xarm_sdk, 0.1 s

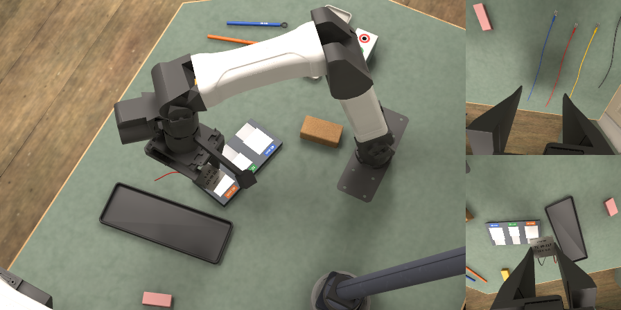R 284 -70 936, -1 1 -100, 9 100 1, 39. L 397 297 919, -4 -1 -100, 3 100 -1, 75. Camera -18 372 2137, 21 -37 -90, -89 -46 -2
right.set_servo_cartesian([284.0, -70.0, 935.9, 179.5, -0.4, 175.1])
right.set_gripper_position(445)
left.set_servo_cartesian([397.1, 296.6, 919.0, -179.6, -2.1, 178.4])
left.set_gripper_position(850)

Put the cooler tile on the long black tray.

right.set_servo_cartesian([276.4, -40.1, 949.5, 178.8, 0.2, 179.2])
right.set_gripper_position(430)
left.set_servo_cartesian([397.1, 296.5, 919.0, -179.6, -2.1, 178.4])
